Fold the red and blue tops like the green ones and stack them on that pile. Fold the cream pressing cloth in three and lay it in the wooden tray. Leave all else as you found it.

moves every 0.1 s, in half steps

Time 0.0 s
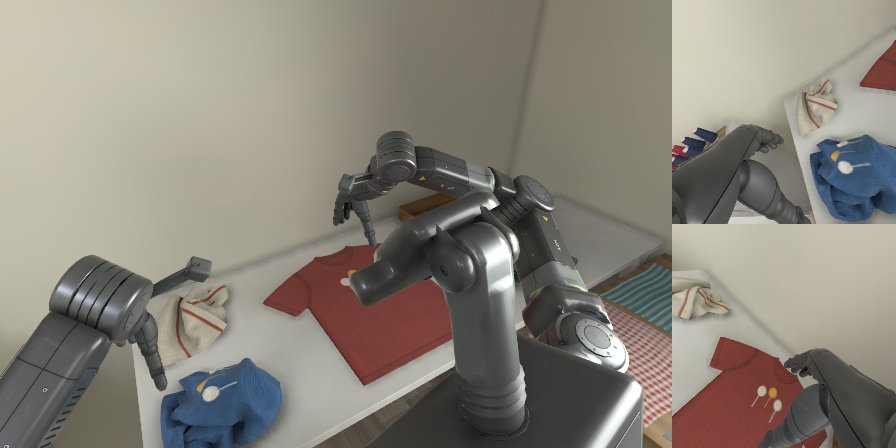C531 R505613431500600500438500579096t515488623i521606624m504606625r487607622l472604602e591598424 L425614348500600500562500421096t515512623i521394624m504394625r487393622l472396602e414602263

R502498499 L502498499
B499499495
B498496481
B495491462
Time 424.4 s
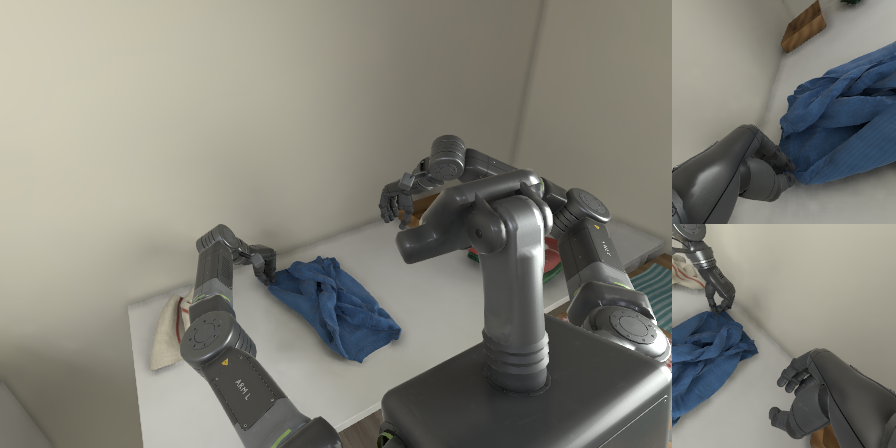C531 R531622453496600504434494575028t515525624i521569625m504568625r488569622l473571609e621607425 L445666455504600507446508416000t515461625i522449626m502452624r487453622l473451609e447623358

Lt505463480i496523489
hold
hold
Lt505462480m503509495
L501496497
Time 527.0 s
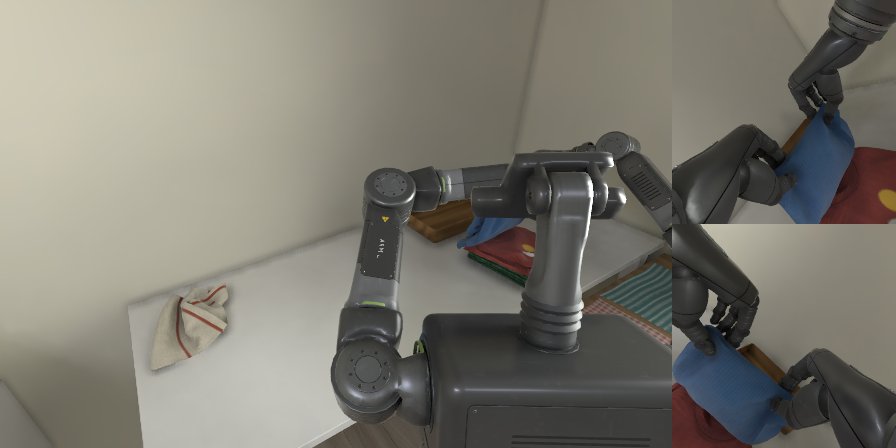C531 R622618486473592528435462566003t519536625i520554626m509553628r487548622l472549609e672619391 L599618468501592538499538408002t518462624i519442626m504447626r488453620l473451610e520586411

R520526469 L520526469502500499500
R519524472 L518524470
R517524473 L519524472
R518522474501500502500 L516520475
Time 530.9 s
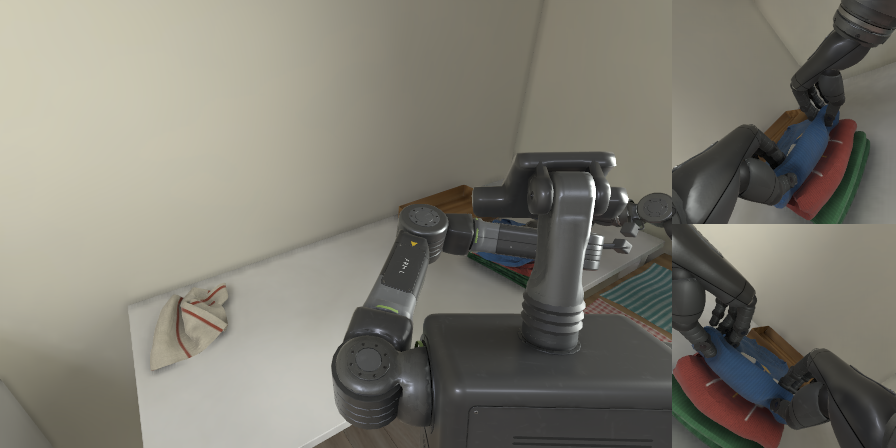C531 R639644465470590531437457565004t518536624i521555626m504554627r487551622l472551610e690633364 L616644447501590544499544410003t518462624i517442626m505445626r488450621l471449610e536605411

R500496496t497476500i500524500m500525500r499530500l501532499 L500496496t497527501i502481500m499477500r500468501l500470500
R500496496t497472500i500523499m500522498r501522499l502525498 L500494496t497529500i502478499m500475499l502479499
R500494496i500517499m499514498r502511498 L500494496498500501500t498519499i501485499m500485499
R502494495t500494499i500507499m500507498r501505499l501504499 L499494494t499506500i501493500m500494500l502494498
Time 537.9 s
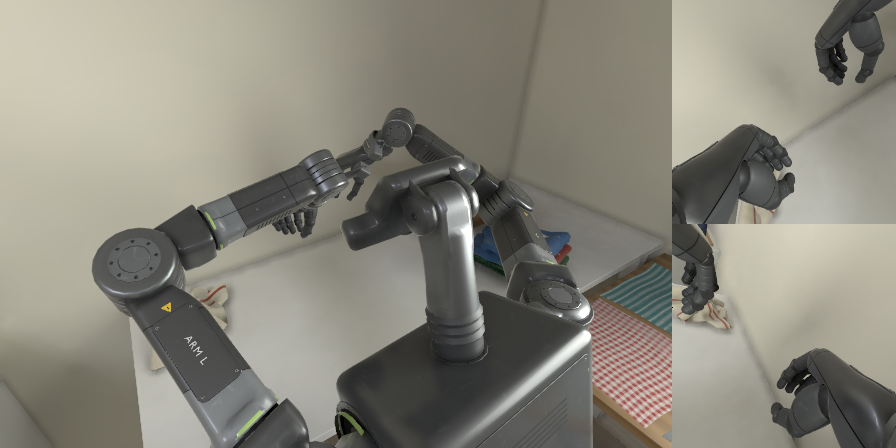C531 R498611468487599505408486538019t515532623i521564624m504567625r487568622l472570609e590609443 L474611425492599512556514418008t517461621i521439624m504435624r488432622l472430609e432576346

R445502448498516496500t500494502i500503501 L408502461496506497500i500494502
R444502446501516497500t500497501e457482501 L406504460
R443504449500514496500 L403504459499506498500
R444504451498514496500 L401504460499506498500t500501500e448534426
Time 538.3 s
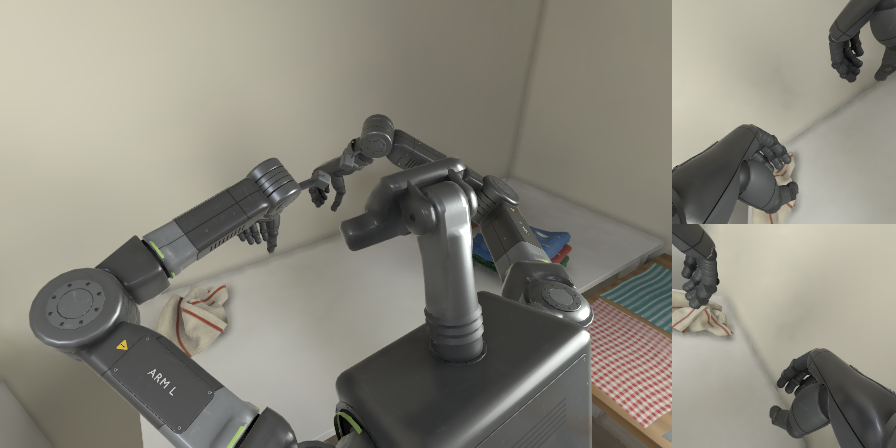C531 R487612459490599506413489547025t515527624i521567625m504567625r487568622l472570609e582606443 L455612418494599510553512416024t515473624i521433625m504433625r488432622l472430609e420582333

R443504454499512498500 L399506461496506497500e455532426
R444506455499510498500 L399506464497506499500e461534428
R448506458499508498500 L400506468497506499500e468534438
R449510461499508498500 L401510469497506499500e473536442
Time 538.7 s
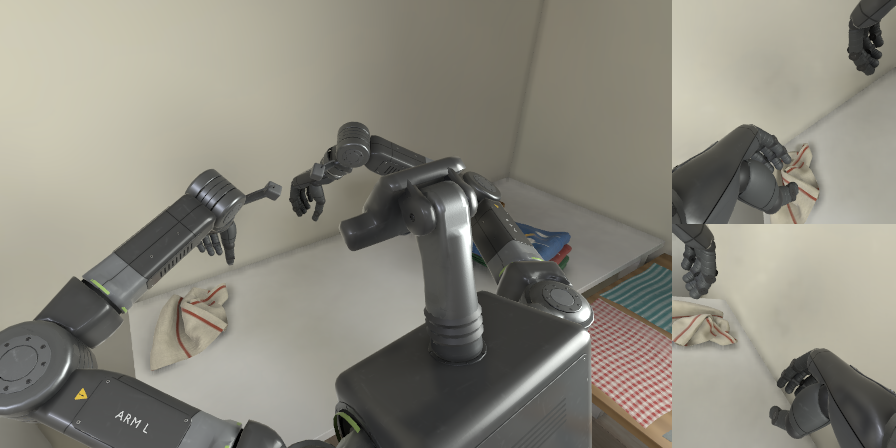C531 R478613451492600505416490553026t515527624i521567625m504567625r487568622l472570609e571603442 L438613412495600509550510414025t515473624i521433625m504433625r488432622l472430609e412589319

R451512468499508498500 L406512474497504499500e480532450
R454512470499508498500 L410512476498504501500e483528452
R456512474499508498500 L413512479498504501500
R459512475499508498500 L416512480499506498500
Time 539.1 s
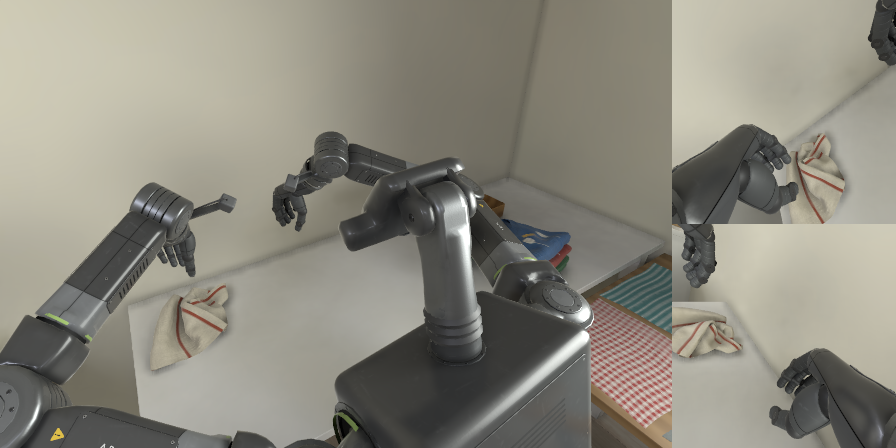C531 R467616444494600505419492558026t515527624i521567625m504567625r487568622l472570609e561602440 L417616407496600507546508412025t515473624i521433625m504433625r488432622l472430609e409594309

R463514479499506498500 L422512483
R467514481497506499500 L426512485500504500500
R469512485498506501500 L433510486498504501500
R472510486500506500500 L439510488
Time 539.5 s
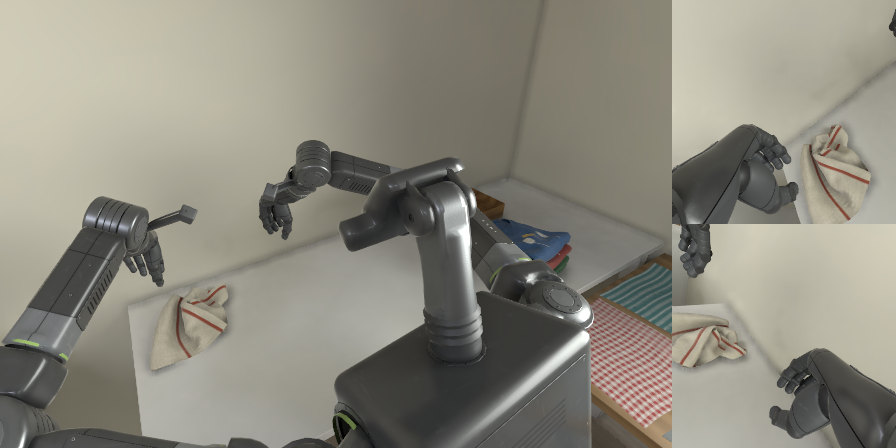C531 R459619441495600504422494562026t515527624i521567625m504567625r487568622l472570609e554602438 L402619404498600506544507410025t515473624i521433625m504433625r488432622l472430609e407599304

R474510487500504500500 L442510490498504501500
R476510490500504500500 L445510491e498506496
R477510492500504500500 L448510492500502500500e499502498
R480508493499504498500 L453506494500502500500
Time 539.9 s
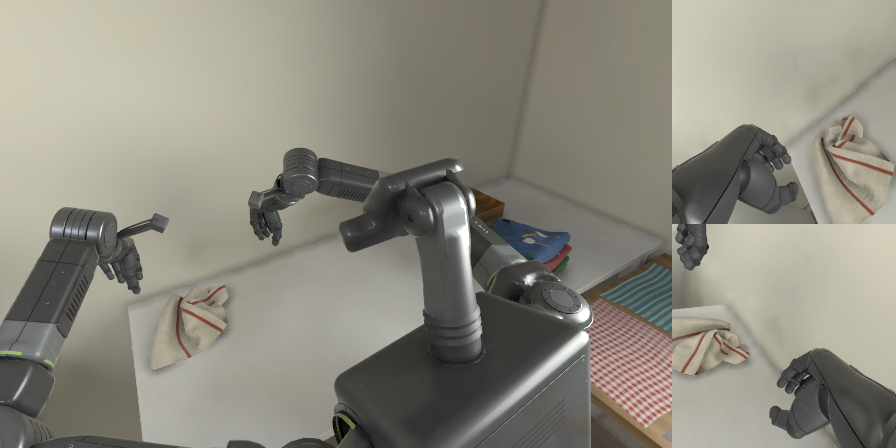C531 R454622439496600504424494564026t515527624i521567625m504567625r487568622l472570609e548602436 L391622402498600505542506409025t515473624i521433625m504433625r488432622l472430609e407601303

R489502492 L469502494
R498502496
L502498499500500500500
hold
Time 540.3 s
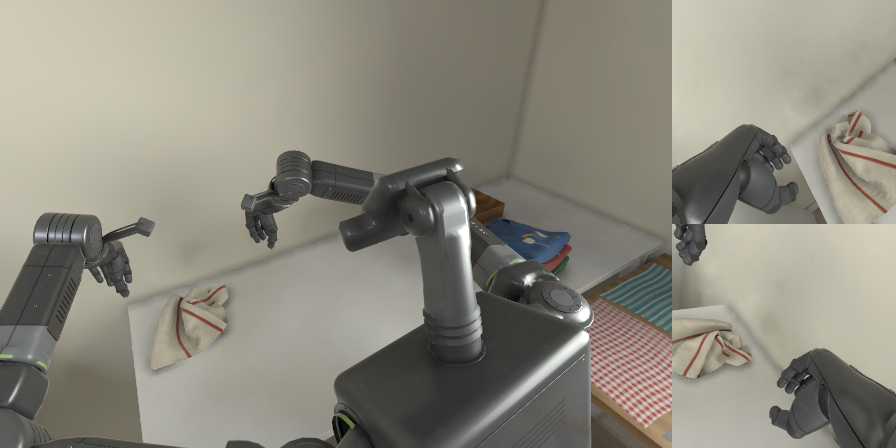C531 R452622438497600503424495565026t515527624i521567625m504567625r487568622l472570609e546602435 L387623401498600505541506409025t515473624i521433625m504433625r488432622l472430609e407601303

hold
hold
L504496500
R505496502 L505496502
hold
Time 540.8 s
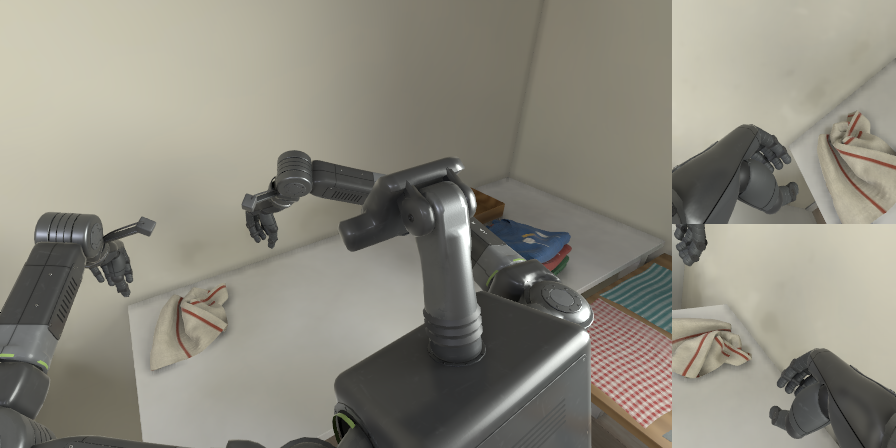C531 R452622438497600504424495565026t515527624i521567625m504567625r487568622l472570609e546602435 L387623401498600505541505409025t515473624i521433625m504433625r488432622l472430609e407601303

L505496502
hold
hold
hold
R487506493 L501496497500502500500l500501500
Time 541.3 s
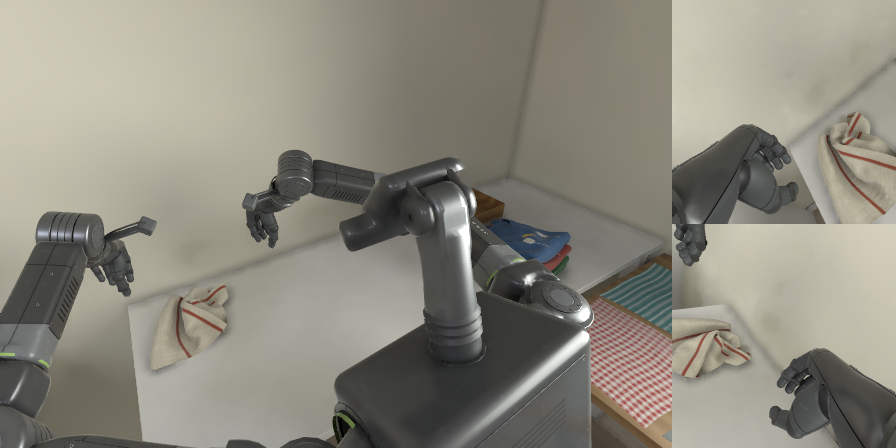C531 R452622438497600504424495565026t515527624i521567625m504567625r487568622l472570609e547602435 L387622402498600505541505409025t515473624i521433625m504433625r488432622l472430609e407601303

R469514489500498500500 L498496496500506500500
R456524485500496500500 L495496496500508500500
R450528484500496500500 L494496494500508500500
R446534484498496501500i500499500e455510476 L496496493500510500500
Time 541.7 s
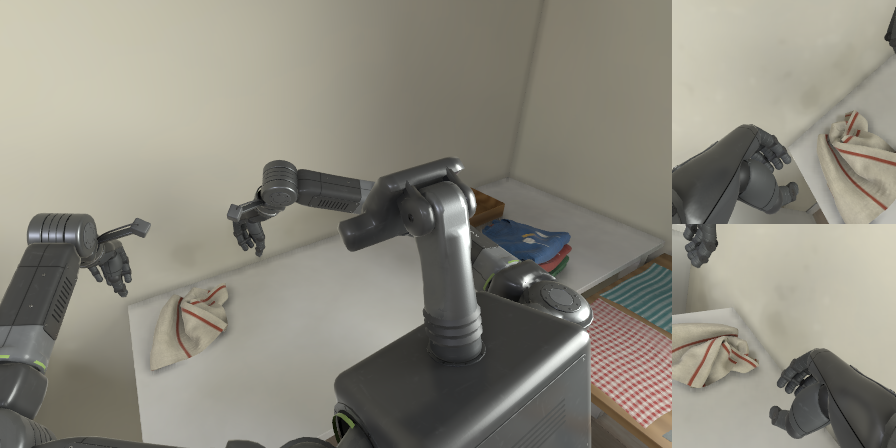C531 R443627435497600503423496563026t515527624i521567625m504567625r487568622l472570609e540604432 L386622401499600505536505407025t515473624i521433625m504433625r488432622l472431609e407601303

R441538484498494501500 L494496494501510502500
R437544484500494500500 L493496492499512503500
R436552482500494500500e446516463 L492496493498512501500
R437558484500494500500e451506460 L492496493500514500500
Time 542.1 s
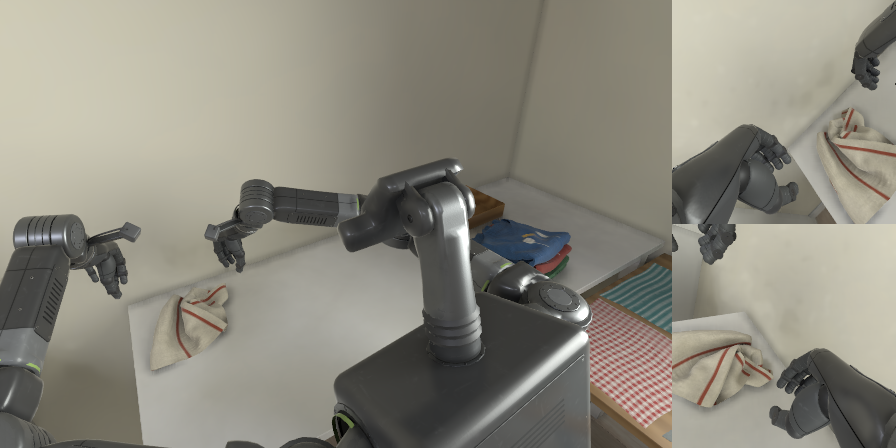C531 R431637432498600502420497560025t515527624i521566625m504567625r487568622l472570609e530606426 L384622399498600505529505404025t515473624i521433625m504433625r488432622l472431609e407602302

R440558487498494501500e453500460 L493498495500516500500
R447556490e453510460 L494498494500518500500
R453556494500496500500e455524459 L494502494500518500500
R460554494e457530459 L495504496500518500500
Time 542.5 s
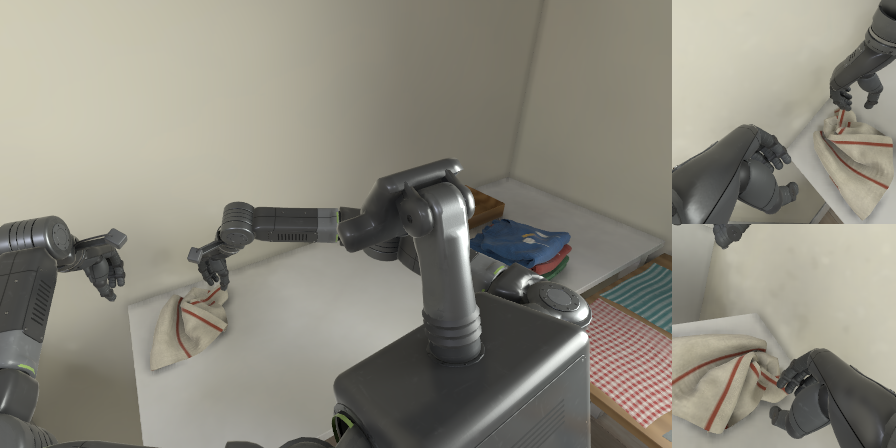C531 R420648431498600501418498558025t515527624i521566625m504567625r487568622l472570609e522608419 L382623399499600505517505402025t515473624i521433625m504433625r488432622l472431609e406603303

R466550496 L495506496501516502500
R473546496 L497506495500514500500
R478540498498500501500 L498506496500512500500
R488524499 L501502497
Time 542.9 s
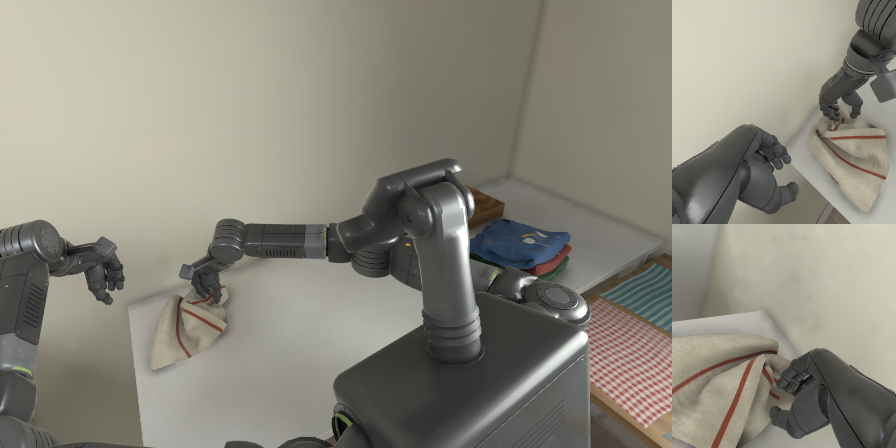C531 R415657430498600501418498557025t515527624i521566625m504567625r487568622l472570609e515613412 L381624398500600505509505401025t515473624i521433625m504433625r488432622l472431609e406604303

R497508499
hold
hold
hold
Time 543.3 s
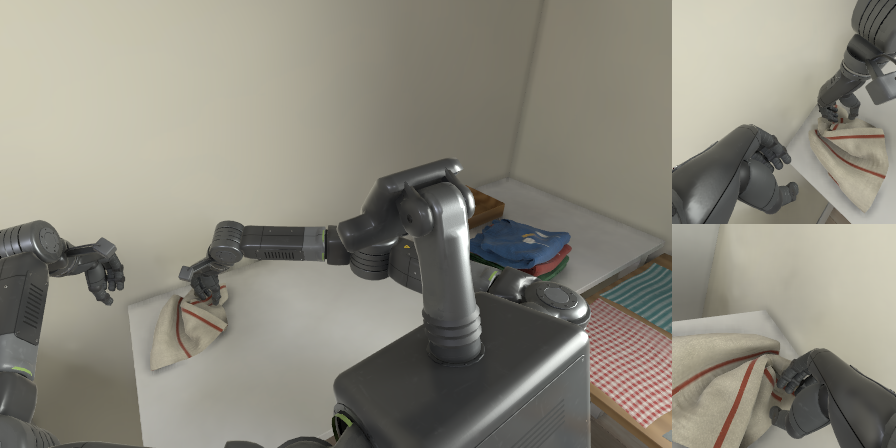C531 R414658430498600501418498557025t515527624i521566625m504567625r487568622l472570609e515614411 L381624398500600505508505400025t515473624i521433625m504433625r488432622l472431609e406604303

R504502498 L502498499
R504508500
R504514500502498499500
R506516499
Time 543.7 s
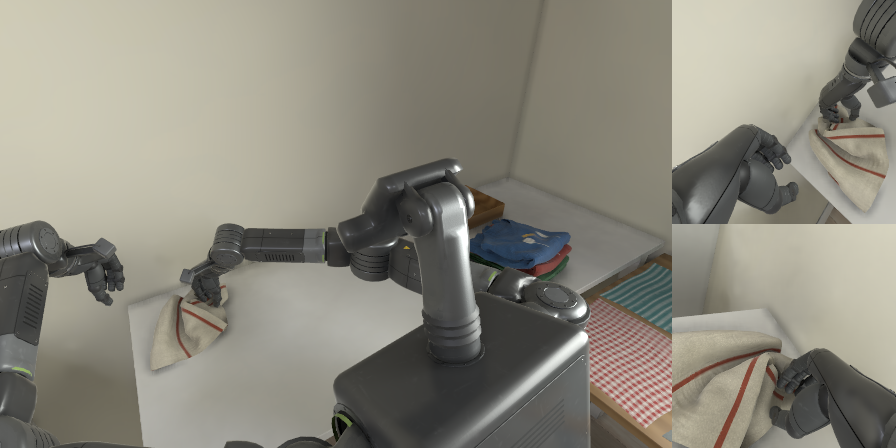C531 R414660430498600501418498557025t515527624i521566625m504567625r487568622l472570609e515615411 L381625398500600505508505400025t515473624i521433625m504433625r488432622l472431609e406604303

R505518497
R506520499
R504516500
R505512502
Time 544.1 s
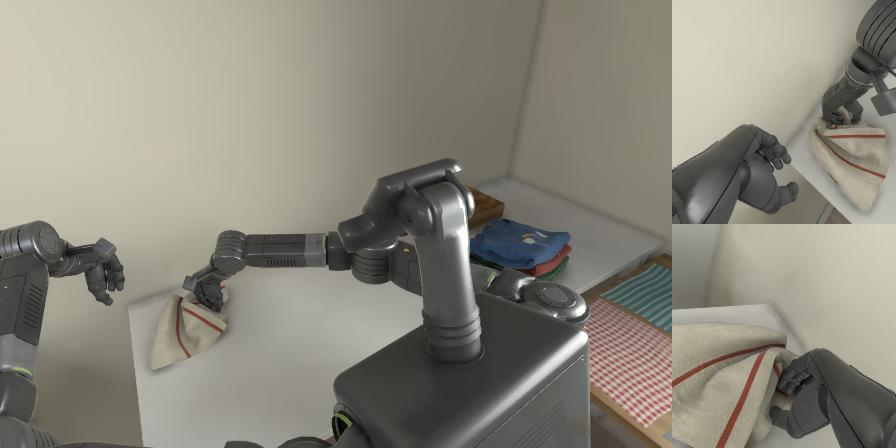C531 R414664430499600501418498557025t515527624i521566625m504567625r487568622l472570609e515617412 L381625398500600505508505400025t515473624i521433625m504433625r488432622l472431609e406604303

R504504500
hold
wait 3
R506498499
hold
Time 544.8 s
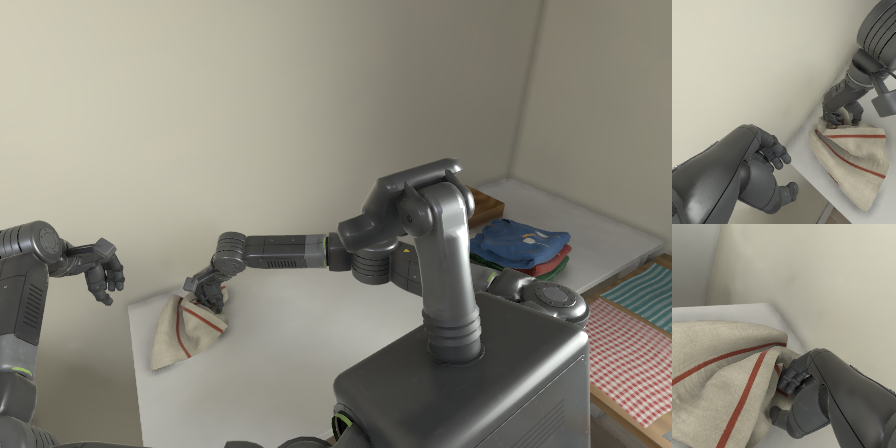C531 R414665430499600501418498557025t515527624i521566625m504567625r487568622l472570609e515618412 L381625398500600505508505400025t515473624i521433625m504433625r488432622l472431609e406604303

hold
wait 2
R504500498
R504502498
R504504498
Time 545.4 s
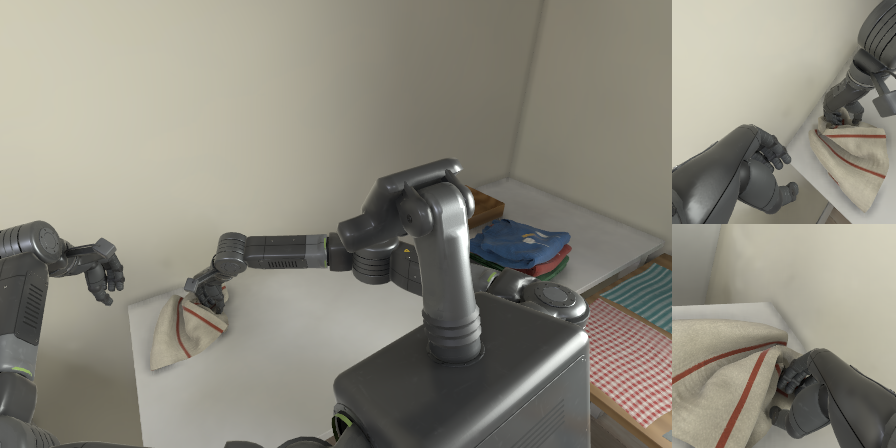C531 R415666430499600501418498557025t515527624i521566625m504567625r487568622l472570609e515618412 L381625398500600505508505400025t515473624i521433625m504433625r488432622l472431609e406604303

R504504498
R504504498
R504504500
Ri500501500
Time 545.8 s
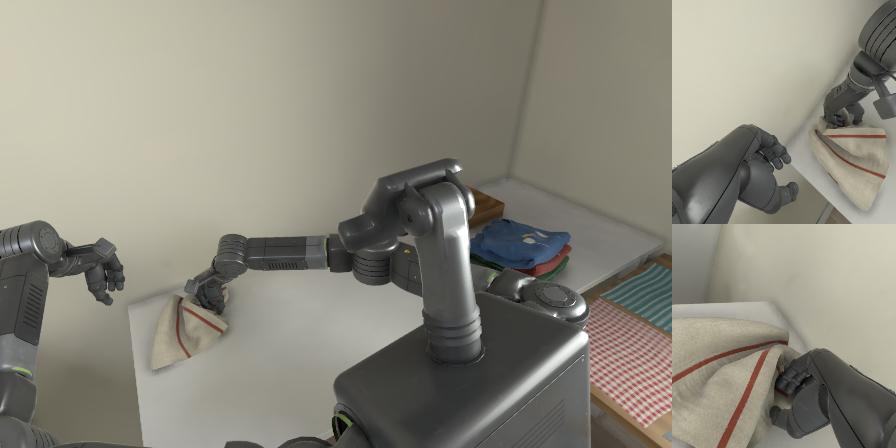C531 R415666430498600501418498557025t515527624i521566625m504567625r487568622l472570609e516619412 L381624398500600505508505400025t515473624i521433625m504433625r488432622l472431609e406604303

hold
hold
Rt500504500i500496500m500496500r500495500l500495500
R502504499
Ri500496500m500496500r500495500l500495500
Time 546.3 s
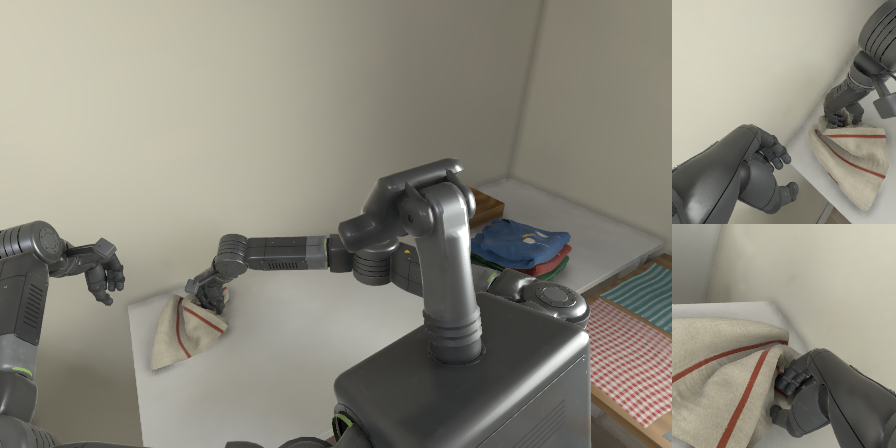C531 R415666430498600501418498557020t515529624i521564625m504564625r487564622l472566609e515619412 L381625398500600505508505400025t515473624i521433625m504433625r488432622l472431609e406604303

Rt500503500i500496500m500496500r500495500l500494500
R504504500t500503500i500496500m500496500r500495500l500494500
Rt500503500i500496500m500496500r500494500l500494500
Rt500504500i500496500m500496500r500494500l501494500
